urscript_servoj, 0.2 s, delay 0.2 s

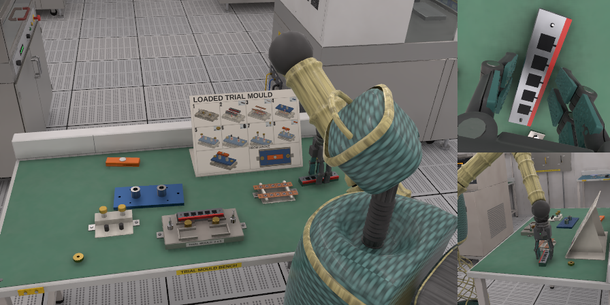R joints 129 3 -48 115 59 -40 32, 533 -604 30, 0 -1 -100, -87 50 0, 52. Torso joints 614. Base. Camera -223 731 1122, 56 -61 -56, -73 -69 3
servoj([2.2448, 0.0581, -0.8331, 2.0026, 1.0280, -0.6978, 0.5605])
rq_move(137)
set_torso([0.614])
set_base([0.000, 0.000, 0.0000])

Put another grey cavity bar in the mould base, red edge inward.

servoj([2.2423, 0.0583, -0.8376, 2.0008, 1.0292, -0.7079, 0.5579])
rq_move(255)
set_base([0.000, 0.000, 0.0001])
